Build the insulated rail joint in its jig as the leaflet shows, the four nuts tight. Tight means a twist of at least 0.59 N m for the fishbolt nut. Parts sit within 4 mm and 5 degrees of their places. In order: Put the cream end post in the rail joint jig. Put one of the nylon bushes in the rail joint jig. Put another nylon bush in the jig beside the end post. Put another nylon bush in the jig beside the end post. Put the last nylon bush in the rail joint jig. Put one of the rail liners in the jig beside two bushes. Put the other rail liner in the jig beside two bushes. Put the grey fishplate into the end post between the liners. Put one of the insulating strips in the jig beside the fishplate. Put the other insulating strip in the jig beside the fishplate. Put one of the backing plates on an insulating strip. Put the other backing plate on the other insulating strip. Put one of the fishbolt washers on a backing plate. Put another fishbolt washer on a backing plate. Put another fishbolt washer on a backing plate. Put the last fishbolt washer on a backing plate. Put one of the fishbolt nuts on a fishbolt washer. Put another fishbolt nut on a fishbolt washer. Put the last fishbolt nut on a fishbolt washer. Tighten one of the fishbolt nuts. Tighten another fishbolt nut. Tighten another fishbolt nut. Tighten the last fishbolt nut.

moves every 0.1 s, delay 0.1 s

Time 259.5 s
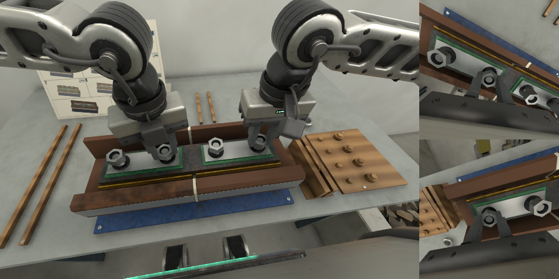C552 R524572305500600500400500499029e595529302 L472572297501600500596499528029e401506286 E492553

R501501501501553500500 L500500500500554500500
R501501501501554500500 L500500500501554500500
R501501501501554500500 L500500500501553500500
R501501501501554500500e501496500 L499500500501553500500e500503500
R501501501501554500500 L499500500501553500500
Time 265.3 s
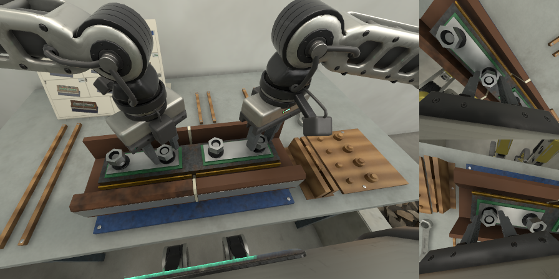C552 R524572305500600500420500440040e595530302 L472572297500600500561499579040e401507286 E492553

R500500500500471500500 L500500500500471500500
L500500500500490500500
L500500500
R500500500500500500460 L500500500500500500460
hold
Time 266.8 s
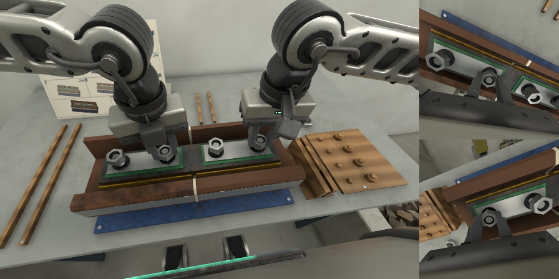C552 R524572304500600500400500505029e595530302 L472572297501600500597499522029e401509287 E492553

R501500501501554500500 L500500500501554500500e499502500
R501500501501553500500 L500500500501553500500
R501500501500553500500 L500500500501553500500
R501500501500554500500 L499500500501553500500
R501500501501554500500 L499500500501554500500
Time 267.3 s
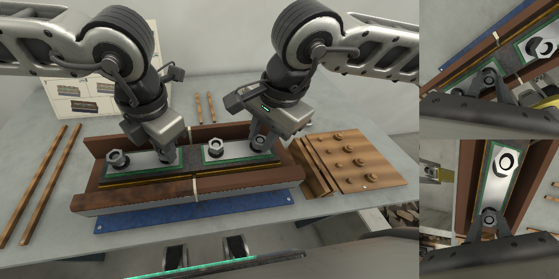C552 R524573305500600500451500587029e595529302 L472573297500600500571500429029e401512287 E492553

R501500501501553500500e502496499 L499500500501554500500
R501500500500553500500 L499500500501553500500
R501500500501554499500 L499500500501553500500
R501500500501554499500 L499500500501553500500
R501500500500553500500 L499500500501553500500e500503500
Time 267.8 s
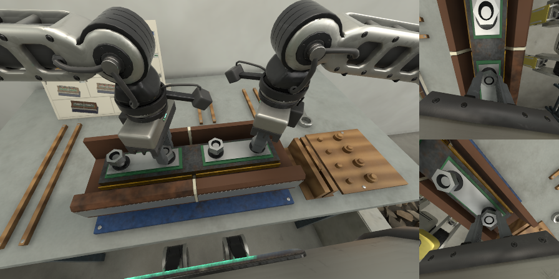C552 R524573305500600500547500588029e595528302 L472573297500600500478500402029e400516288 E492553

R501500500500553500500 L499500500501554500500
R501500500501554499500e500495500 L499500501501554500500e498502499
R501500500500554499500 L499501501501553500500
R501500500500553500500 L499501501501553500500
R501500500501553499500 L500501501501553500500
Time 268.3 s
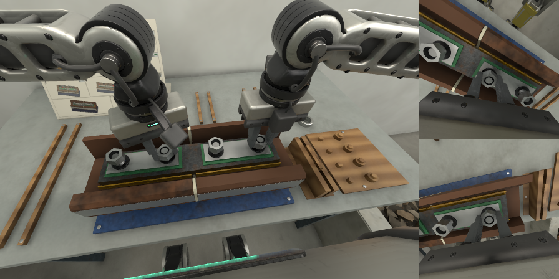C552 R524572305500600500600500507029e596526302 L472572297500600500406500466029e400517288 E492553

R501500500500553499500 L500501501501553499500
R501500500500553500500 L500501501500553499500e497502499
R501500500500553500500 L500501501501554500500
R500500500500548499500 L500501501501549500500
R500500500500529499500e499496501 L500501501500529499500
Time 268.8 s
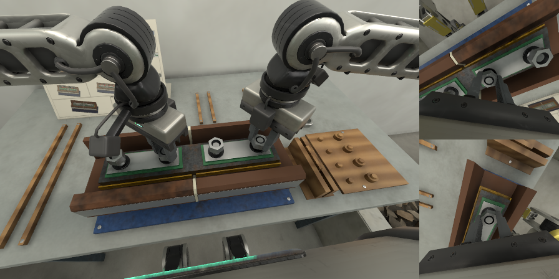C552 R524573305500600500560500420029e596526302 L472573297500600500421500561029e401519288 E492553

R500500500500510500500
hold
hold
L500500500500500500500
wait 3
R500500500500500500511 L500500500500500500511
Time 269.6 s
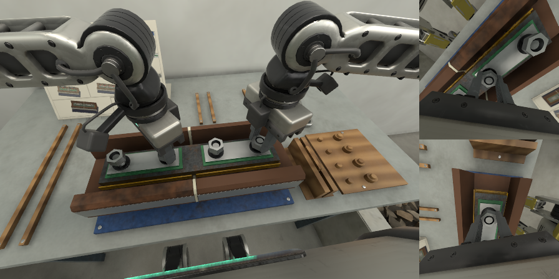C552 R524573305500600500546500411029e596526302 L472573297500600500432500573029e400521288 E492553

hold
hold
hold
R500500500500498500500 L500500500500497500500
R500500500500480500500 L500500500500479499500
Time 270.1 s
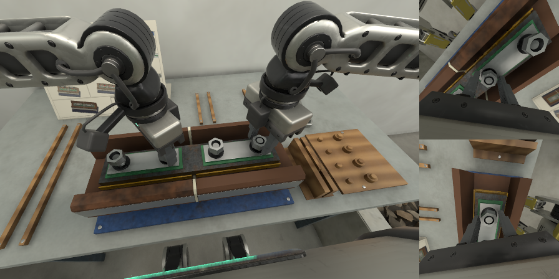C552 R524573305500600500546500411040e596526302 L472573297500600500432500573040e400520288 E492553

R500500500500459500500 L500500500500459499500
R500500500500449500500 L500500500500449500500
R500500500500447500500 L500500500500447500500
R500500500500446500500 L500500500500447500500e499494499
R500500500500446500500e499499500 L500500500500447500500
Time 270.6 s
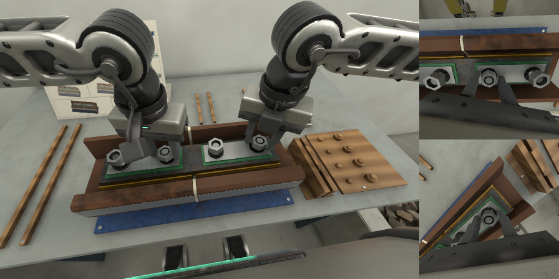C552 R524573305500600500596500472040e596527302 L472573297500600500400500501040e400520288 E492553

R500500500500447500500 L500500500500447500500
R500500501500447500500 L500500501500446500500
R500500500500447500500 L500500500500446499500
R500499500500447500500 L501500500500447499500
R500500500500447500500 L500500500499447500500
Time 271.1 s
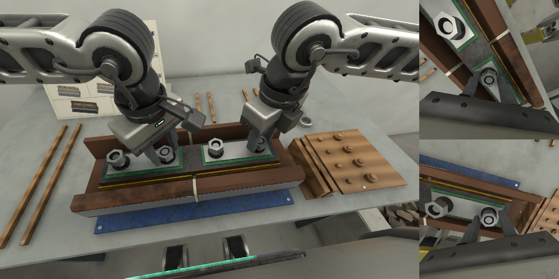C552 R524573305500600500575500566040e596528302 L472573297501600501446501416040e400517288 E492553

R500500500500447500500e500499500 L500500500499447500500e500492499
R500500500500446500500 L500500500500447500500
R500500500500446500500 L500499500500447500500
R500500500500447500500 L500500500500447500500
R500500500500447500500 L500500500500446500500
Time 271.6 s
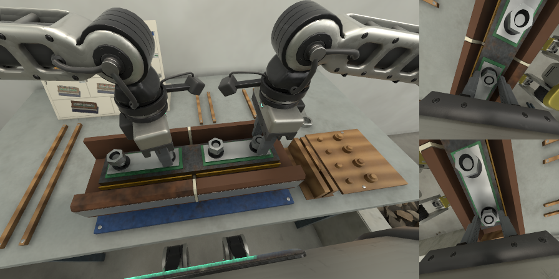C552 R524573305500600500484500599040e595528302 L472573297500600500542500409040e400514288 E492553

R500500500500447499500e499499501 L500500500500446500500
R500500500500447499500 L500500500500447500500
R500500500499447500500 L500500500500447500500e501492499
R500500500499446500500 L500499500500447500500
R501500500500446500500 L500499500500447500500
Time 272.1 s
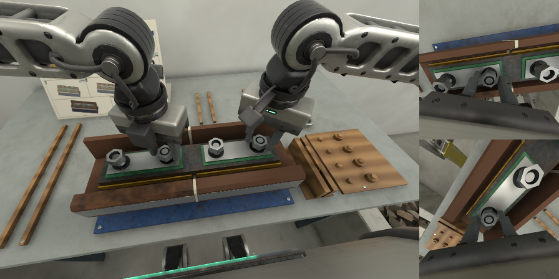C552 R524573305500600500408500539040e595529302 L472573297500600500599500487040e401512287 E492553

R500500500500447500500 L500500500500447500500
R500500500500447500500 L500500500500447500500
R500500500500447500500e500499500 L500500500500446500500e502492499
R500500500500447500500 L500500500500446499500
R500499500500449500500 L500500500500449499500
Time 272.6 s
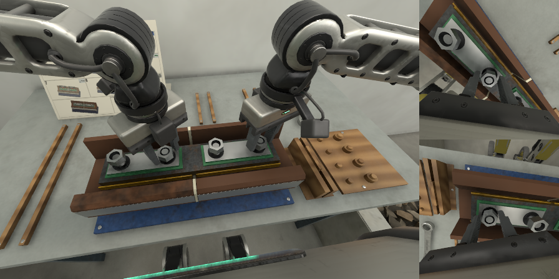C552 R524573305500600500418500443040e595530302 L472573297500600501564500577040e401508287 E492553

R500500500500467499500 L499500500499467500500
R500500500500487499500 L500500500
L500500500500498500500
R500500500500500500460 L500500500500500500460
hold
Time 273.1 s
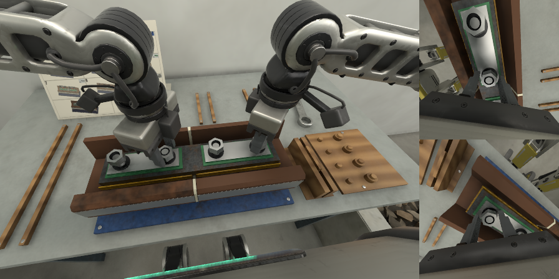C552 R524573305501600500447501415040e595530302 L472573297500600500529500596040e401507286 E492553

hold
hold
R500500501500503500500 L500500500500503500500
R500500501500521500500 L500500500500520500500
R500500501500541500500 L500500500500541500500
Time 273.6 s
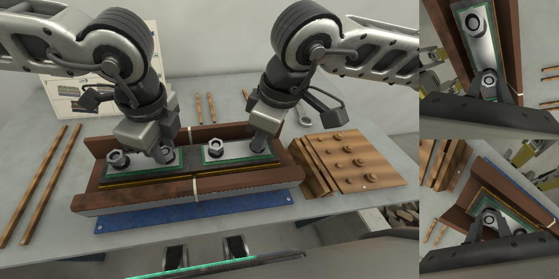C552 R524573305501600500442500419029e595530302 L472573297500600500534500594029e401507286 E492553

R500500501500551500500e501496499 L500500500501551500500e501505501
R500500501501554500500 L500500500501553500500
R500500501501555500500 L500500500501553500500
R501500501501554500500 L500500500501553500500
R501500501501554500500 L500500500501553500500e498503500
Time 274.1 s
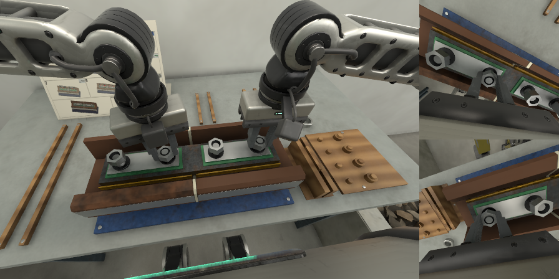C552 R524573304500600500400500500029e595529302 L472573297500600500597500526029e401510287 E492553

R501500501501554500500 L500500500501554500500
R501500501501554500500 L500500499501554500500
R501500501501555500500e502497499 L499500499500553500500
R501500501501555499500 L499501500500553500500
R501500501501554499500 L499501500500553500500
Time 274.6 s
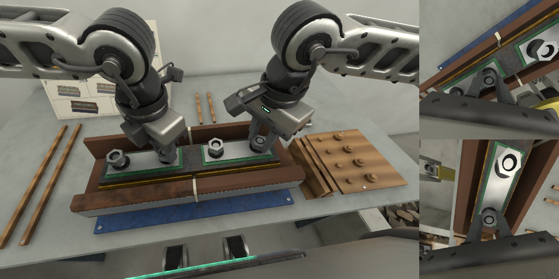C552 R524573304500600499447500585029e595529302 L472573297500600500574500432029e401513288 E492553

R501500501501554499500 L499501500500553500500e499503500
R501500500501554499500 L499501500500554500500
R501500500501554499500 L499501500500554500500
R501500500501554499500 L499501500500553500500
R501500500501554499500e501494500 L499501500500553500500
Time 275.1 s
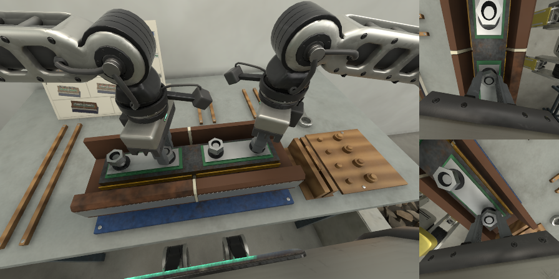C552 R524573305500600500543500590029e595529302 L472573297500600500482500402029e401516288 E492553

R501500500500554499500 L499501500500553500500
R501501500500553499500 L499501501501553500500
R501501500500553499500 L499501501500553500500
R501501500500553499500 L499501501500553500500
R501501500500553499500 L499501501501554500500
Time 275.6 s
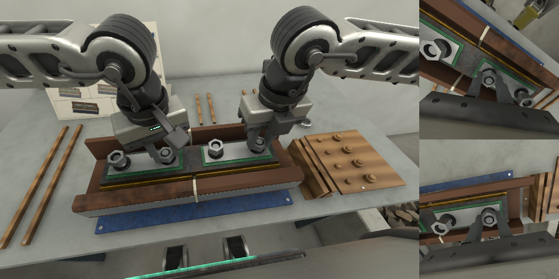C552 R524574305500600500599500511029e596528302 L472574297500600500407500462029e400520288 E492553

R501501500500554499500e500496500 L499501501501554500500e499501499
R501501500500554499500 L500501501500553500500
R501501500500553499500 L500501501500553500500
R500501500500551500500 L500501501501551500500
R500501500500533500500 L500501501501533500500
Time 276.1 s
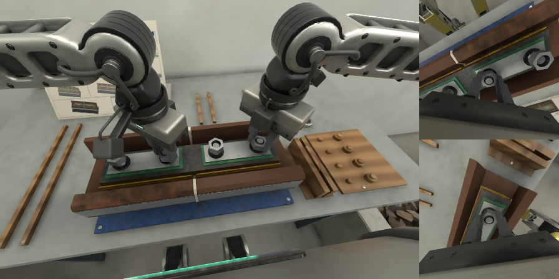C552 R524574305500600500563500422029e596527302 L472574297500600500419500558029e400521289 E492553

R500501500500512500500 L500501501500512500500
hold
hold
R500500500500500500511 L500501501500500500511
hold
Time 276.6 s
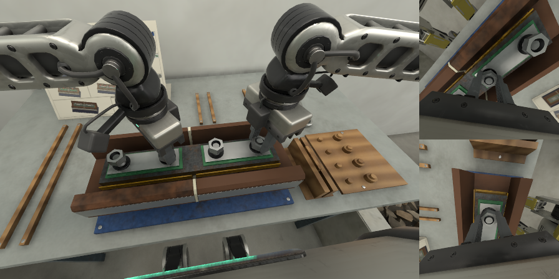C552 R524574305500600500546500411034e596527302 L472574297500600500432500573029e400522289 E492553

hold
R500500500
R500500500500498500500 L500499500500497500500
R500500500500480500500 L500499500500479500500
R500500500500459499500 L500500500500459500500e498495499
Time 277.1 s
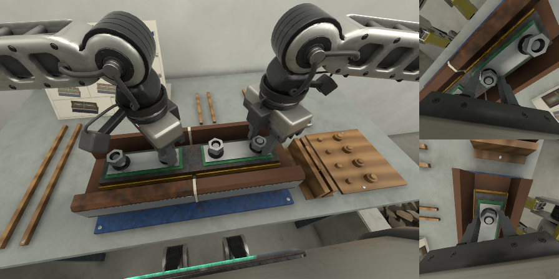C552 R524574305500600500550500414040e596527302 L472574297500600500428500569040e400522288 E492553

R500500500500449499500 L500500500500449500500
R500500500499447500500e500499500 L500500500500447500500
R500500500499447500500 L501500500500447500500
R500500501500447500500 L501500500500447499500
R500500500500446500500 L500500500500447499500
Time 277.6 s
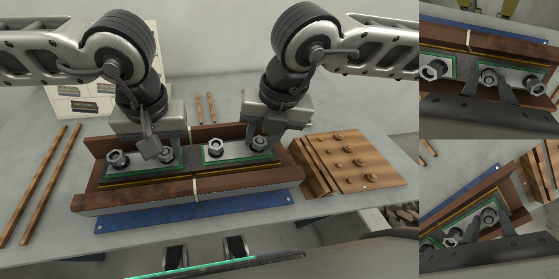C552 R524573305500600500600500492040e596527302 L472573297500600500402500481040e400519288 E492553

R500500500500446500500 L499500500500447500500e500494499
R500500500500447500500 L500500500500447500500
R500500500500447500500 L501500500500446500500
R500500500500447500500e499500500 L500500499500446500500
R500500500500447500500 L500500500500447500500
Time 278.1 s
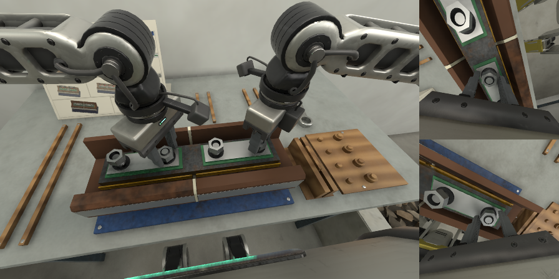C552 R524573305500600500560499580040e595528302 L472573297500600500464500407040e400517288 E492553

R500500500499446500500 L500500500500447500500e501494500
R500500500499446500500 L500500500500447500500
R500501500500447500500 L500500500500447499500
R500501500500447500500 L500500500500447499500e498495498
R500500500500447500500 L500500500500446500500
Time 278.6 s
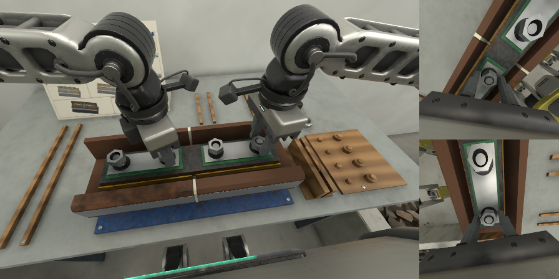C552 R524574305500600500465500594040e595529302 L472574297501600501559500419040e400515288 E492553

R500499500500447500500e500499500 L500500500499446500500
R500500500500447500500 L500500500500447500500
R500500500500447500500 L500500500500447500500
R500500500500446500500 L500500500500447500500e501493499
R500500500500446499500 L500500500500447500500
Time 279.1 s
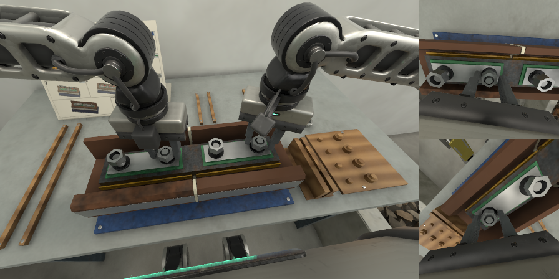C552 R524574305500600500402500520040e595530302 L472574297500600500600500507040e401512287 E492553

R500500500500447499500 L500500500500447500500
R500500500499447500500e499498500 L500500500500447500500
R500500500499447500500 L500500500500446499500
R500500500500449500500 L500500500500449499500
R500500500500467500500 L500500500499467500500e501494499
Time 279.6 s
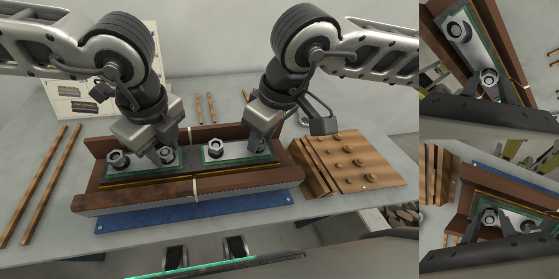C552 R524574305500600500430500428040e595530302 L472574297501600501547499588040e401509287 E492553

R500500500500488500500 L500500500
R500500500500498500500 L500500500500498500500
R500500500500500500460 L500500500500500500460
L500500500500500500500
hold
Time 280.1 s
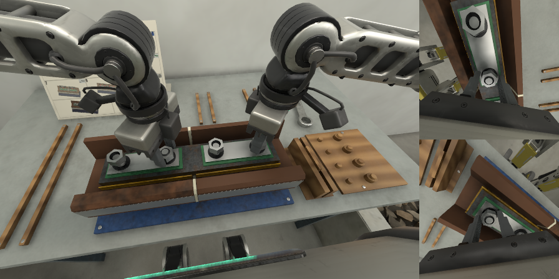C552 R524574305500600500446500416029e595530302 L472574297500600500529500596029e401508287 E492553

hold
R500500501500502500500 L500500500500503500500
R500500501501520500500 L500500500500520500500
R500500501501541500500 L500500500500541500500
R500500501500552500500 L500500500500551500500
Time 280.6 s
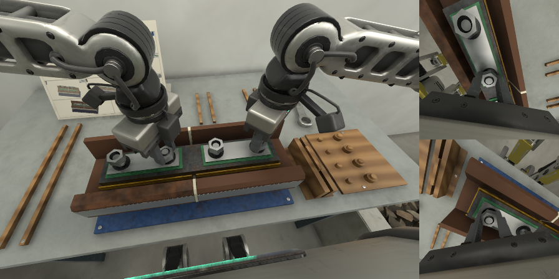C552 R524574304500600500430500429029e595530302 L472574297500600500549500587029e401508287 E492553

R500500501501554500500e500496500 L500500500500553500500
R500500501501554500500 L500500500501553500500
R501500501501554500500 L500500500501553500500
R501500501501553500500 L500500500500553500500
R501500501501553500500 L500500500500554500500e499503500
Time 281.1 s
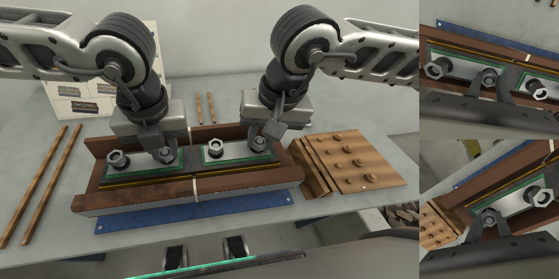C552 R524574304500600500402500521029e595530302 L472574297500600500600500507029e401512287 E492553

R501500501501554499500 L500500500501554500500
R501500501501554499500e499496501 L500500500500553500500
R501500501501554499500 L499500500500553500500
R501500501500554499500 L499501500500553500500e498503500
R501500501501554499500 L499501500500553500500
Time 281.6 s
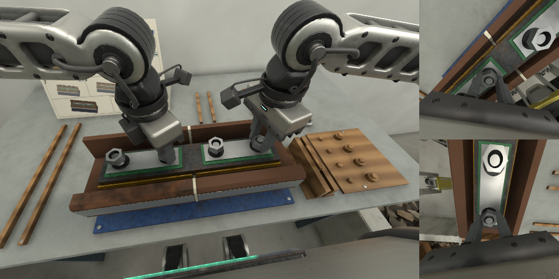C552 R524573305500600500465500594029e595528302 L472573297500600500559500419029e401514288 E492553

R501500500501554499500 L499501500500554500500
R501500500500553499500 L499501500500554500500
R501500500500553499500 L499501500500553500500
R501500500500553499500 L499501500500553500500e500502500
R501500500500553499500 L499501500500553500500
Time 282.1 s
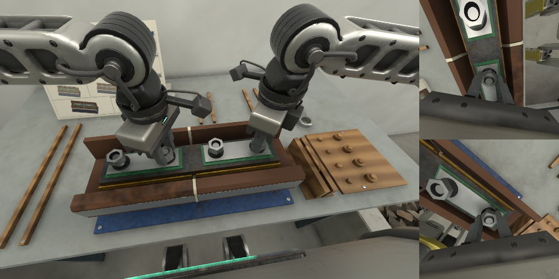C552 R524574305500600500561500579029e595529302 L472574297500600500463500407029e400517288 E492553

R501500500500554499500 L499501500500553500500
R501501500500554499500e502496500 L499501501500553500500
R501501500500553500500 L499501501501554500500
R501501500500553500500 L500501501501554500500
R501501500500553500500 L500501501501553500500e500500500
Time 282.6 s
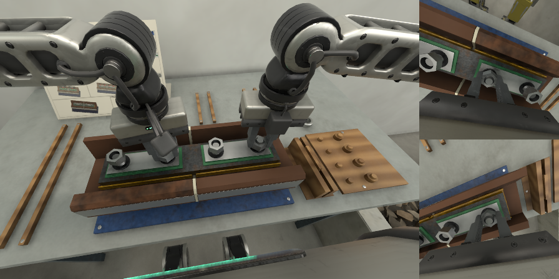C552 R524574305500600500600500491029e596527302 L472574297500600500402500482029e400519288 E492553

R501501500500554500500 L500501501501553500500
R500501500500554500500 L500501501500553500500
R500501500500551500500 L500501501500551500500
R500501500500533500500 L500501501500533500500
R500500500500512500500 L500501501500513500500
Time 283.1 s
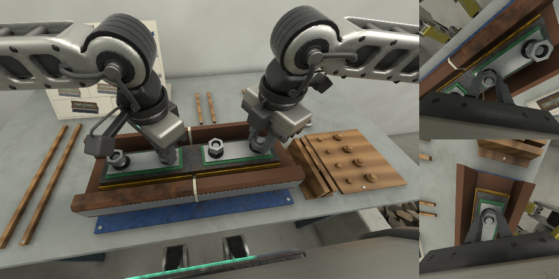C552 R524574305500600500550500413029e596527302 L472574297500600500428500570029e400521289 E492553

hold
hold
L500500500500500500500
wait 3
R500500500500500500511 L500500500500500500511
hold
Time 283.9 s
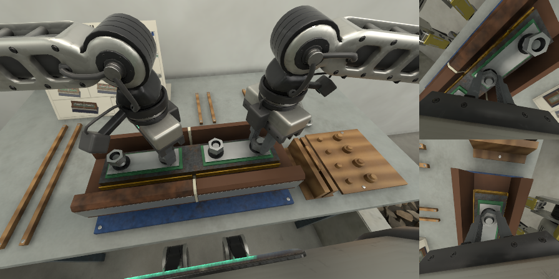C552 R524574305500600500546500411032e596527302 L472574297500600500433500574030e400521288 E492553

L500500500500499500500
R500500500500484500500 L500500500500483500500
R500500500500462500500 L500501500500461500500
R500500500500450500500 L500501500500450500500
R500500500500447500500 L500500500500447500500
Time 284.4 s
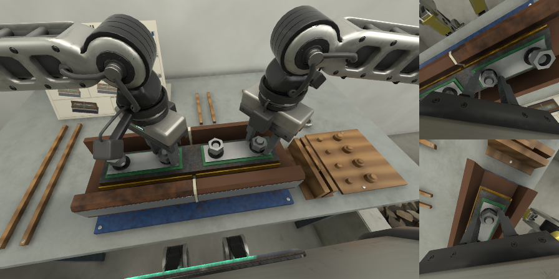C552 R524574305500600500575500434040e596528302 L472574297500600500410500543040e400521288 E492553

R500500500500447499500 L500500500500447499500
R500500500500447499500e500499500 L500500500500447499500e499493498
R500500500500447500500 L500500500500447500500
R500500500500447500500 L500499500500446500500
R500500500500446500500 L500500500500446500500
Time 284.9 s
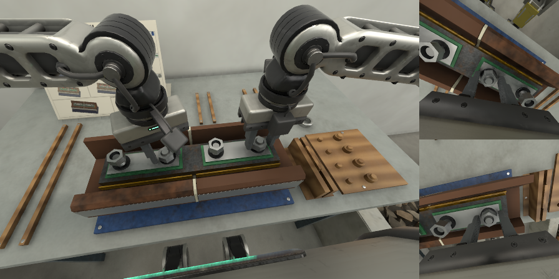C552 R524574305501600500596499527040e595528302 L472574297500600500415500448040e400519288 E492553

R500500500499446500500 L500500500500447500500
R500500500499447500500 L501500500500447500500
R500500500500447500500e500499500 L500500500500447500500
R500500500500447500500 L500500500500447499500
R500500500500447500500 L500500500500447499500e500495499
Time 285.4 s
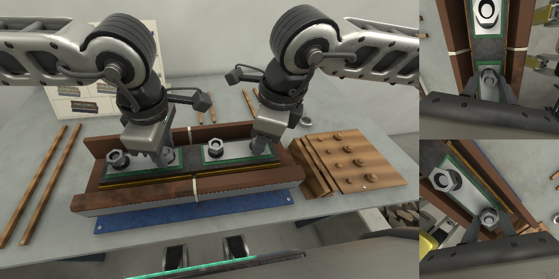C552 R524574305501600500528500596040e595529302 L472574297500600500499500400040e400517288 E492553

R500500500500447500500 L500500500500447500500
R500500500500446500500 L500500500500446500500
R500500500499446500500 L500500500500446500500e499494499
R500500500499447500500 L500500500499447500500
R500500500500447500500 L500500500499447500500
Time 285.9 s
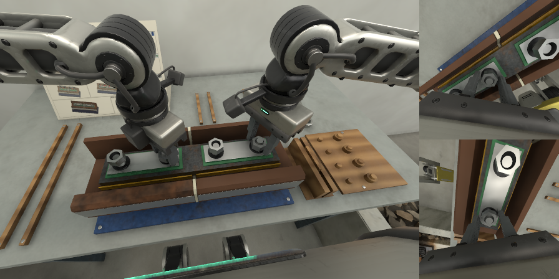C552 R524574305500600500433500575040e595530302 L472574297500600501584500446040e400515288 E492553

R500500501500447500500e500498500 L500500500500447500500
R500500500500447500500 L500500500500447500500
R500499500500447500500 L500500500500447500500
R500500500500447500500 L500500500500446500500e501493499
R500500500500447500500 L500500500500446500500
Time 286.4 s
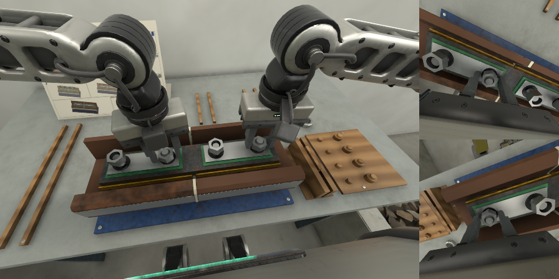C552 R524574305500600500403500474040e595531302 L472574297500600500586500551040e401512287 E492553

R500500500500446500500 L500500500500447500500
R500500500500447499500 L500500500500448500500
R500500500500463499500 L500500500500463500500
R500500500500484500500 L500500500500484500500
hold
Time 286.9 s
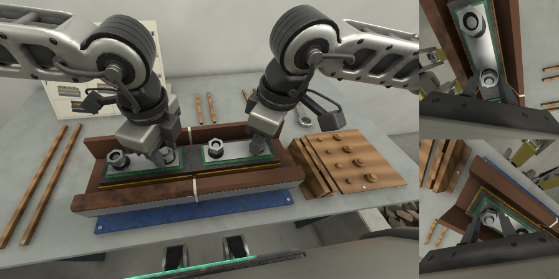C552 R524574305501600500446501416040e595531302 L472574297500600500530500595040e401510287 E492553

R500500500500500500460 L500500500500500500460
hold
hold
hold
R500500501500501500500 L500500500500501500500
R500500501500517500500e500496500 L500500500500517500500
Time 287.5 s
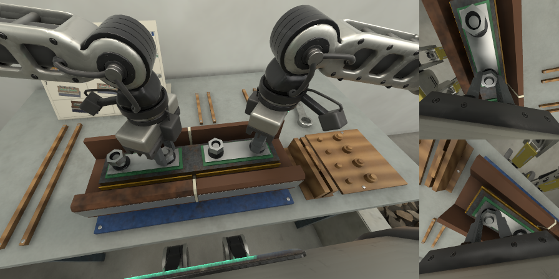C552 R524574305500600500446500416029e595532302 L472575297500600500529500596029e401510287 E492553

R500500501500539500500 L500500500500539500500
R500500501500551500500 L500500500500551500500e499503500
R500500501500555500500 L500500500500554500500
R501500501500556500500 L500500500500554500500
R501500501501555500500 L500500500500554500500
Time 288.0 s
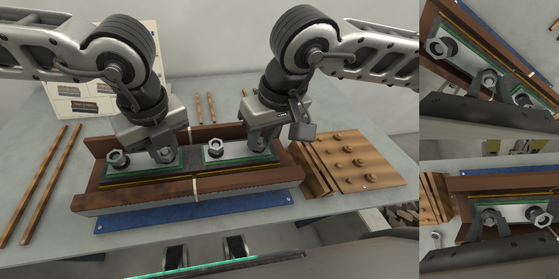C552 R524574305500600500402500478029e595531302 L472574297500600500588500547029e401512287 E492553

R501500501501555500500e502496499 L500500500500555500500
R501500501501556500500 L500500500500555500500
R501500501501556500500 L500500500500554500500
R501500501501555500500 L500500500500554500500
R501500501501555500500 L500500500501555500500e500503500
